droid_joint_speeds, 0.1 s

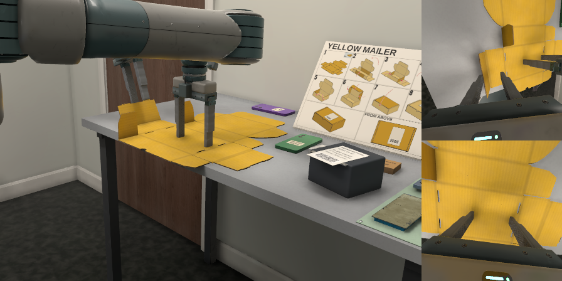R joints 85 17 -96 83 -94 82 -114, 654 -39 15, 0 0 -100, 0 -100 0, 103. L joints 94 45 -101 91 -73 68 -138, 653 211 86, 0 -35 -94, 0 -94 35, 51. Torso joints 647. Base. Camera -175 -915 403, 68 66 -31, 70 -71 2

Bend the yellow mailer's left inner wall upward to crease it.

[0.00, 0.00, 0.00, 0.00, 0.00, 0.00, 0.00, 0.19, 0.18, -0.22, -0.09, 0.04, -0.11, 0.14, 0.31, 0.61, 0.002, 0.000, 0.000, 0.00]
